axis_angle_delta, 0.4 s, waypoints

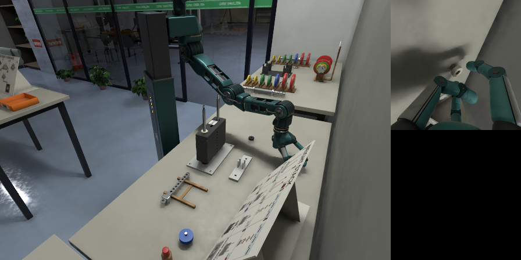R 262 -643 27, 6 -68 -73, 6 -73 68, 47, tips 0 30 106, 29 17 153, -29 16 153. Base. Camera -369 -1132 636, 32 80 -51, 92 -39 -4

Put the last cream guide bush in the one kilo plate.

position: 0.0 0.0 -1.3; rotation: -0.65 -0.59 0.48 0.1; gripper: 4.7; thumb: 0.0 0.0 0.0; index: 0.1 0.0 0.0; middle: 0.0 0.0 0.0
